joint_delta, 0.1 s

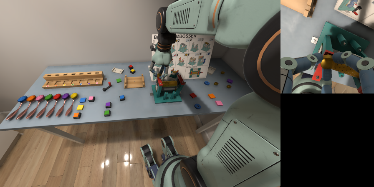R joints 7 -2 97 0 72 104, 419 -52 149, -1 -3 -100, -36 -93 3, 19, tips 0 -17 146, 16 10 146, -16 8 147. Torso joints 72. Base. Camera 76 185 507, 57 -20 -80, -34 -94 0

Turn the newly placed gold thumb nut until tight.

R499501499498499795485t500512494i485492492m516492491 B500500500
